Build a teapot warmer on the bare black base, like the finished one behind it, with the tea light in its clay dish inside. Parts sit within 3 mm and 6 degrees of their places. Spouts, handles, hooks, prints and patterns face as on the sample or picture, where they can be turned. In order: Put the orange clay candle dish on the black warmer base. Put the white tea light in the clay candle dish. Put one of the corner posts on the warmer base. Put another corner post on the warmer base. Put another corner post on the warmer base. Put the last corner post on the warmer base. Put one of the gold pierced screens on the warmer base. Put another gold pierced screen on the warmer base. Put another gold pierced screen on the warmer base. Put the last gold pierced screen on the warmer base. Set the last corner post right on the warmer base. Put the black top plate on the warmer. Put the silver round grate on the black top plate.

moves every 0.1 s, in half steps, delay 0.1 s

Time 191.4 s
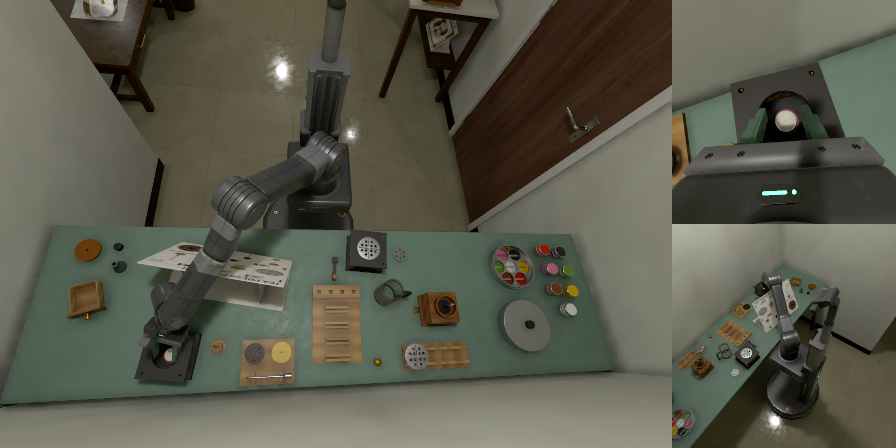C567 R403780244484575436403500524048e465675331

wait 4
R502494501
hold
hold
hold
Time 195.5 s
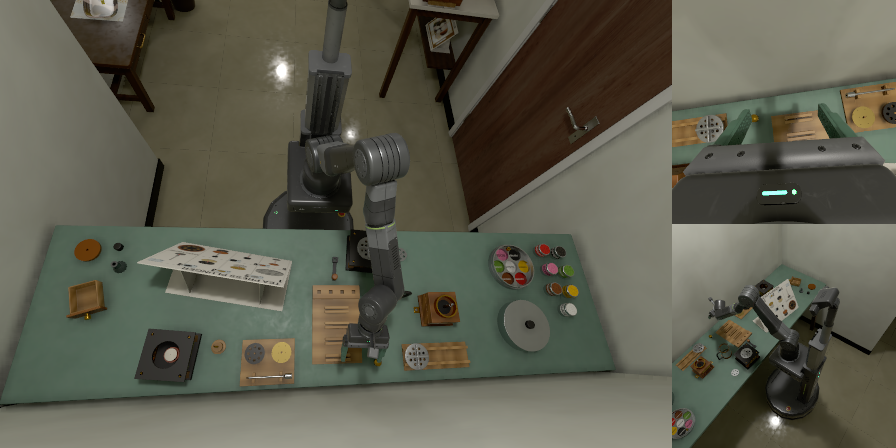C567 R554748242499582443400500502096e543642345

R599538505
R598540504501496498500
R596544506501496498500
R596548506501496498500
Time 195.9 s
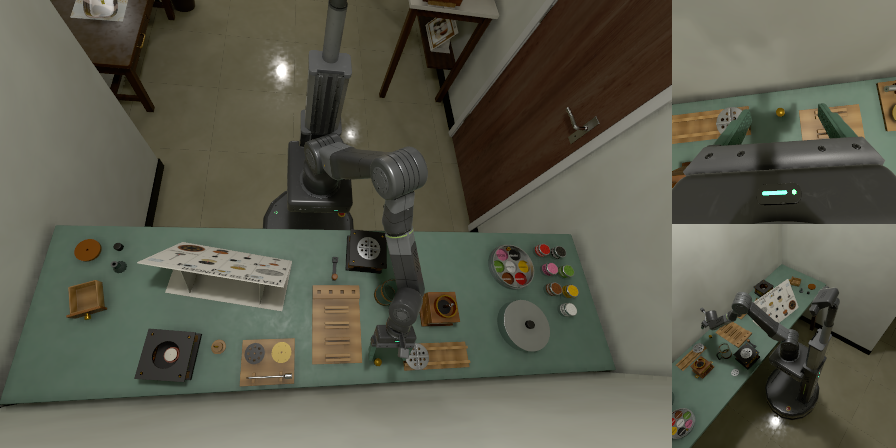C567 R576757242500583445400500500096e555649342

R594550506
R589554505500498500500
R585558505
R576560503
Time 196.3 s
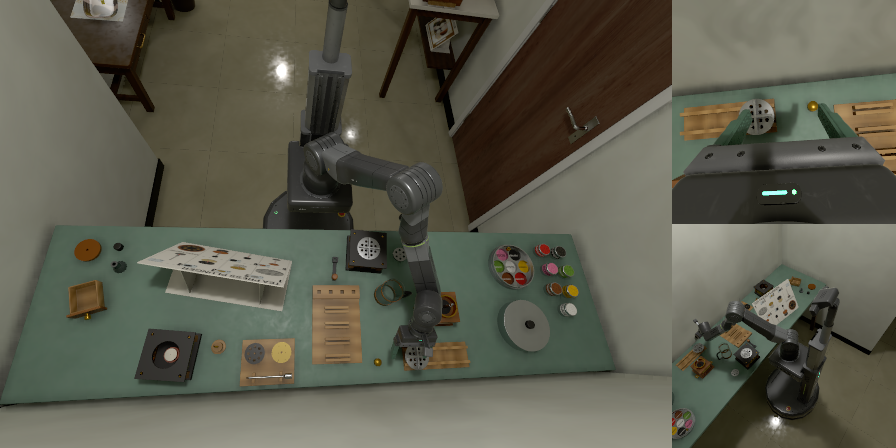C567 R598769243501584445400500498096e568659338

R564560501
R546554500
R527542498
R510526497
